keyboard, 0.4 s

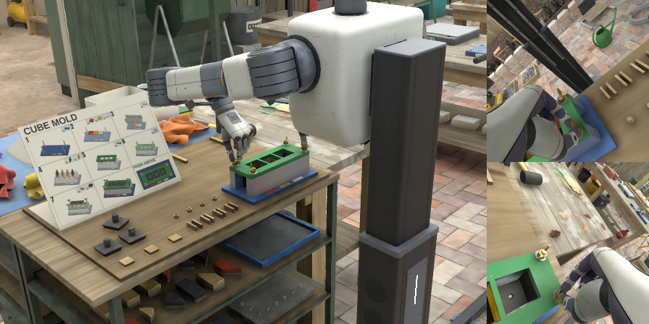R 154 740 1763, 0 100 0, 20 0 98, 0, tips 9 38 123, 17 54 124, 7 43 70, -10 41 62, -22 40 56. L -54 741 1671, 0 100 0, -64 -1 77, 0, tips 19 -39 122, 16 -59 125, 7 -45 66, -10 -42 58, -21 -41 53. Base. Camera 861, -2 41 91, 100 4 0

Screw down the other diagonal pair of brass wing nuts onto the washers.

R> thumb 0 -1 1 index 0 1 0 ring 0 0 1 little 1 0 2 L> w1 e8 thumb 0 -1 0 index 0 2 -1 ring 0 -1 -1 little 0 -1 -2
